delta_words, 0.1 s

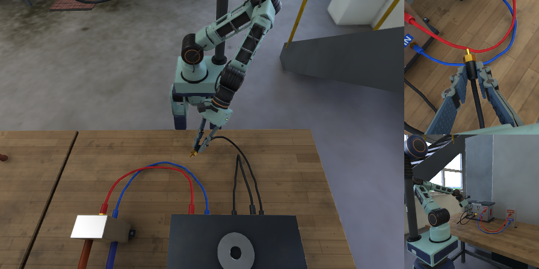R -29 680 373, -41 79 -45, -75 -1 66, 19. Base. Camera 865, -2 85 53, 100 3 0

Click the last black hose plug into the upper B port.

R right 20 down 2 near 30 ccw 9 close 19 B500500500
